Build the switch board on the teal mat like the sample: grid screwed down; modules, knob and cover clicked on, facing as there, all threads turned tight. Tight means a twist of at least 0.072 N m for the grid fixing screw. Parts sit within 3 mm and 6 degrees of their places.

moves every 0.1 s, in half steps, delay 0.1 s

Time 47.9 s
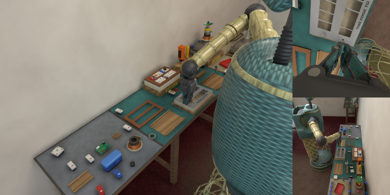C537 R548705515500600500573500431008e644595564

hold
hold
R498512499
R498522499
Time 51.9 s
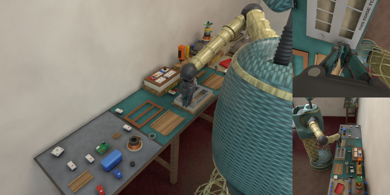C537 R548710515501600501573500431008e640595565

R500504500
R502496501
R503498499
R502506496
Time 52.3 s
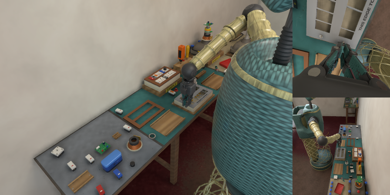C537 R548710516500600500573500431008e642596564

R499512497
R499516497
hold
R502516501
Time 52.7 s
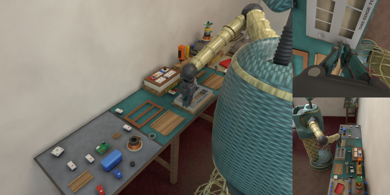C537 R548710515501600501573500431008e640595565

hold
hold
R501504503
R501494503e520510496
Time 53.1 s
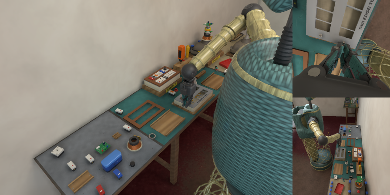C537 R548710515501600501573500431008e640595565

R500498504
R501506503
R499512502
R499516502
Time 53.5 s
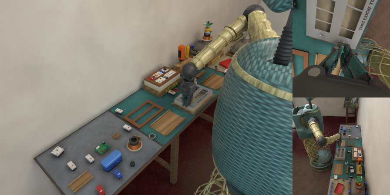C537 R548710516501600500573500431008e642596565

R499518502
hold
hold
R501504503
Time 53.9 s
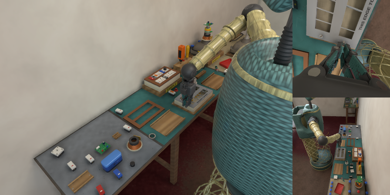C537 R548710516501600501573500431008e640595565

R502494501
R503498499
R504506497
R501512498
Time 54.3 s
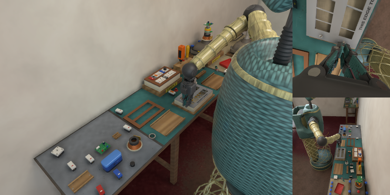C537 R548710516500600500573500431008e643596564

R501516498
hold
R502516501
hold
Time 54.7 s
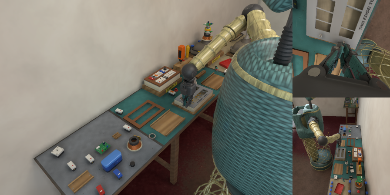C537 R548710515501600501573500431008e641595565

hold
R502504501
R500494500
R497498501
R494504499
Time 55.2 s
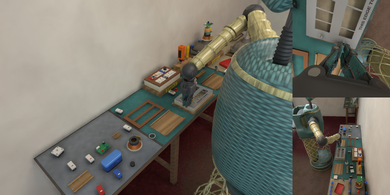C537 R548710516500600500573500431008e642596564

R495512497
R496516498
R500516500
hold
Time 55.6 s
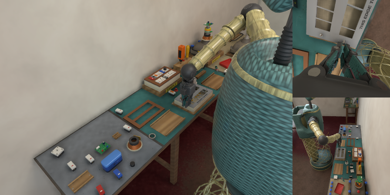C537 R547710515501600501573500431008e639595565

hold
R501504503
R502494501
R503496499
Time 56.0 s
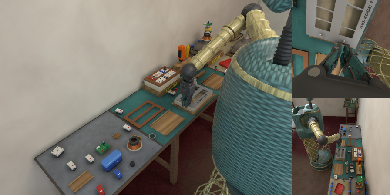C537 R547710515501600500573500431008e640595565

R504504497
R501512498
R500514500
R500516500
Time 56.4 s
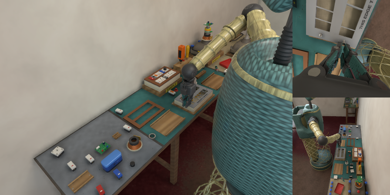C537 R548710515501600501573500431008e640595565

hold
R502514501
hold
R502512501
R503502504e519510498
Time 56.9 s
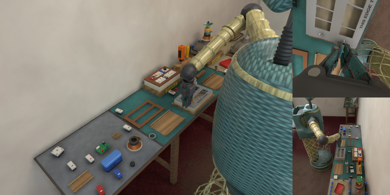C537 R548710515501600501573500431008e639595565

R503492504e524510496
R505494504
R502504505
R500512504
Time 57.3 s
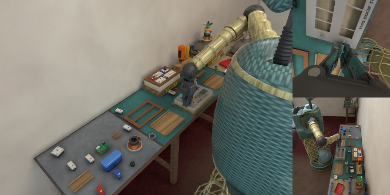C537 R548710515500600499573500431008e643596564

R501516503
hold
hold
R501504503
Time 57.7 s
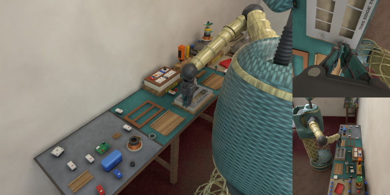C537 R548710515501600501573500431008e641596565

R499494502
R498496499
R497504496
R497512496
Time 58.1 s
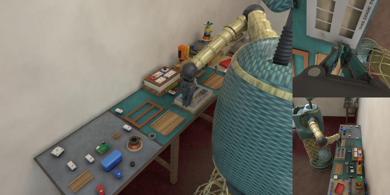C537 R548710515500600500573500431008e642596564

R497514496
hold
R500502500
hold
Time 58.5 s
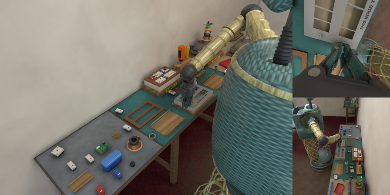C537 R548712515500600500573500431008e640596565

hold
R500502500496500505500
R501500503491500509500
R501500503490500511500
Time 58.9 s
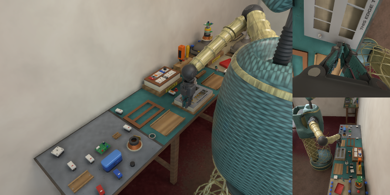C537 R548712515499600498573500431008e641596565

R501500503491500509500
R500498504491498509500
R500498504490498511500
R500498504490500511500
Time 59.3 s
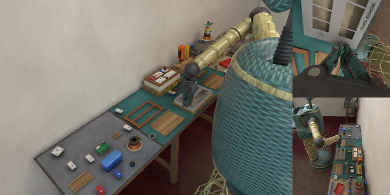C537 R548711515492599490573499431007e651599562

R500498504490500511500
R500500504494500508500
R498502504497500505500
hold
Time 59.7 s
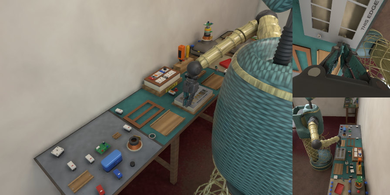C537 R549711516486598485573500431007e659603560

hold
R499502502
R498500499499498502510
hold
hold
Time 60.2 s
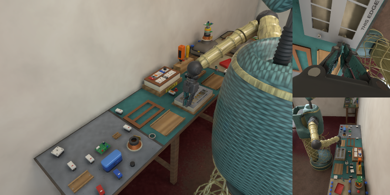C537 R549711516485598484573500431008e660603559

hold
R500494500
R503474504
R508454511501500498500
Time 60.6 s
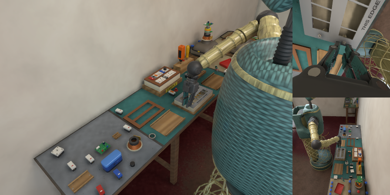C537 R549710516485598484573500432017e661603559

R527460540504500497500
R548478570504500497500
R560492587504500497500
R562498592504500495500e581552448
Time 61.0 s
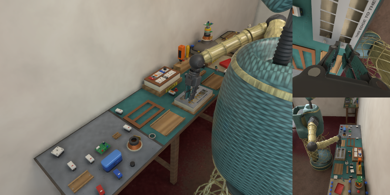C537 R554703524486598485573500432017e676610552

R561500590505500494500
R559500589505500494500
R558500591507500495500
R557500594507500495500
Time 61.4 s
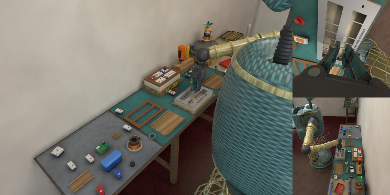C537 R568703544489599488573500432017e691621541

R553502597507500495500
R545502600507500495500
R539500603505500494500
R532498604505500494500
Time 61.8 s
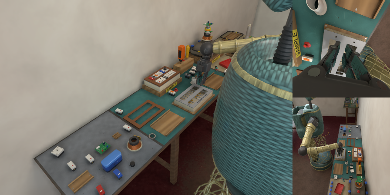C537 R580703565492599492573500432017e698625535

R524498607507500495500
R519500607506500496500
R517500608506500496500
R517498608507500495500
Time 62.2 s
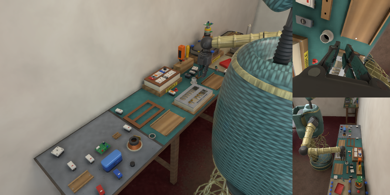C537 R587703591495600495573500432017e693621540

R517498608507500495500
R514504604507500495500
R511526588506500496500
R508546566506500496500
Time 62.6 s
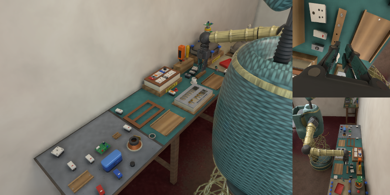C537 R591704614499600498573499432017e684615547

R505546536
R500532509
R495514496
R495504491
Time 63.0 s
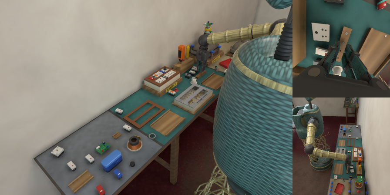C537 R592713622500600499573499432017e680612550

R494498490
R494498488
R494498488
R496500489
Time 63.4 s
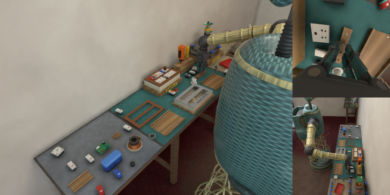C537 R592715622500600500573500432017e680612550

R495502491
R497504492
hold
hold
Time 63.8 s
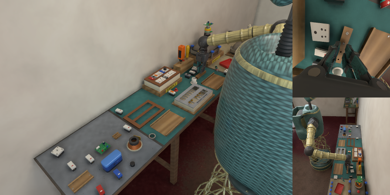C537 R592715621500600501573500432017e680613549

hold
hold
hold
hold
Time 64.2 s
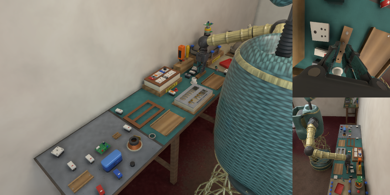C537 R592715621500600501573500432017e680613549

R498504495
R499506493
hold
hold
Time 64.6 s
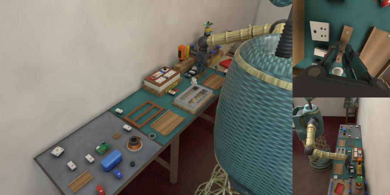C537 R592715621500600501573500432017e680612550

hold
R502512496
R502520496
R500522496
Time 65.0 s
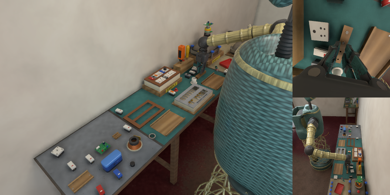C537 R592716621500600500573500432017e680612550

R497518496
hold
R500506496500500500491
R500506496500500500482
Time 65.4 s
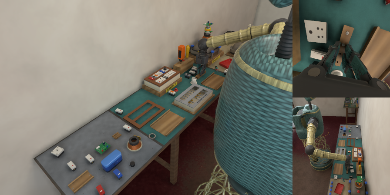C537 R592719621500600500573500432017e678612551

hold
hold
R501500498
R501478498
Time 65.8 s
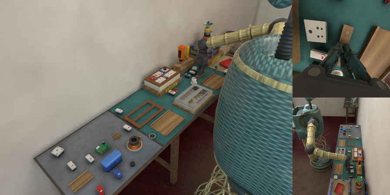C537 R592719621500600501573500432008e678612551

R499448497
R500420487
R498410468
R493430437
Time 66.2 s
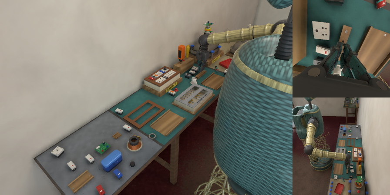C537 R592709620500600501573501432008e683614548

R488460405
R488484387
R486496382
R486500382e532526471
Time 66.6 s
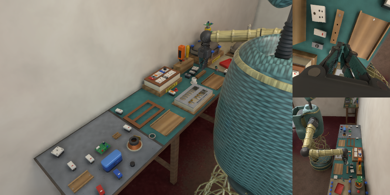C537 R590699603500600501573501432008e692620541

R486502382e527528473
R486502382e527524473
R490504384e527520473
R490506388e523516476
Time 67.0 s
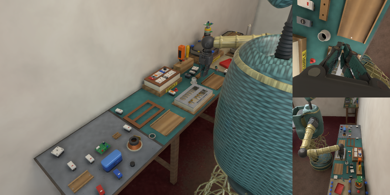C537 R588698578500600501573501432008e698625535

R491512395e519516478
R492522425
R496532458
R501526485
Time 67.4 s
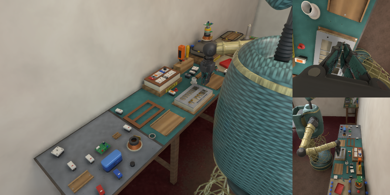C537 R585700556500600501573501432008e701627532

R506518501
R507512508
R504508506
R498502499
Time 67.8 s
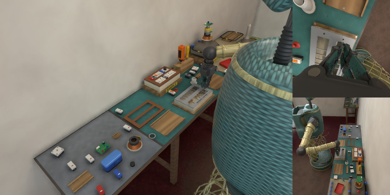C537 R585705555500600500573500432008e701628531

R496500494
R495500491
R496500494
R497500496
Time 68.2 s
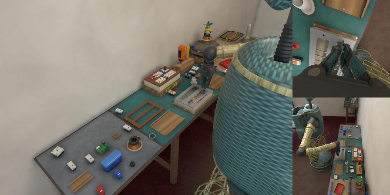C537 R585705555500600500573500432008e701627532

hold
hold
R500502500
hold
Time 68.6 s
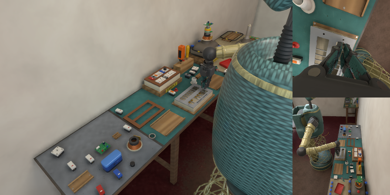C537 R585705554500600500573500432008e701627532

hold
R503502504
R502500505
R500498504
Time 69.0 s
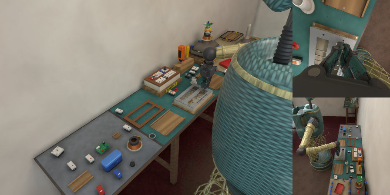C537 R585706555500600500573500432008e701627532

hold
hold
hold
hold
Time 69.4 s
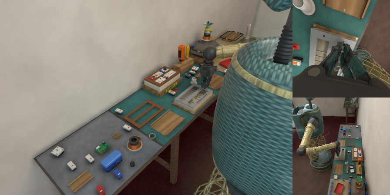C537 R585705556500600500573500432008e701627532

hold
hold
hold
hold
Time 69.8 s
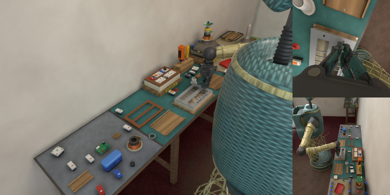C537 R585706556500600500573500432008e701627532

R499498497
hold
hold
hold
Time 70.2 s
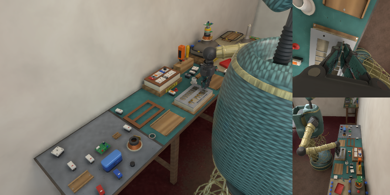C537 R585705556500600500573500432008e701627532

R499498497
R498496495
R497496496
hold
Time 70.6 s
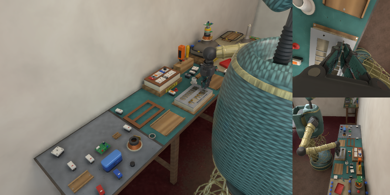C537 R585705555500600500573500432008e701627531

hold
hold
R503510499
R504518500
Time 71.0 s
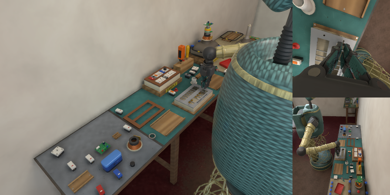C537 R585705555500600500573500432008e701627532

R504516500
R500510500
hold
hold
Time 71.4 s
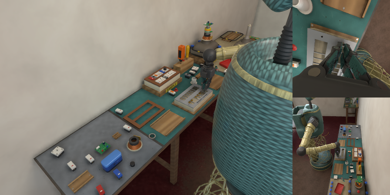C537 R586709555500600500573500432008e701627532

R501498498
hold
hold
hold
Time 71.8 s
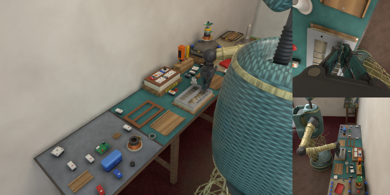C537 R586709555500600500573500432008e701627532

R498504499
R498508499
R498510499
R498510499
R499510497
